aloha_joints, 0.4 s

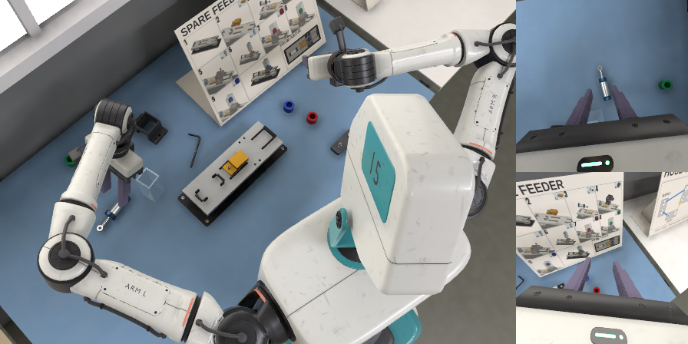R joints 113 54 -97 128 -112 93 92, 494 -255 219, 61 -22 -76, -34 -94 0, 54. L joints 100 40 -104 84 -89 102 151, 491 315 91, -15 30 -94, 94 33 -5, 47. Torso joints 306. Base. Camera 0 277 1197, 30 -24 -92, -53 -85 4
[1.738, 0.698, -1.814, 1.466, -1.549, 1.772, 2.640, 0.36, 1.979, 0.941, -1.701, 2.238, -1.961, 1.618, 1.610, 0.42, 0.306, 0.000, 0.000, 0.000]

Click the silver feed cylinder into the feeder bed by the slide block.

[1.727, 0.675, -1.829, 1.446, -1.567, 1.781, 2.762, 0.36, 1.979, 0.941, -1.701, 2.238, -1.961, 1.618, 1.610, 0.42, 0.306, 0.000, 0.000, 0.000]
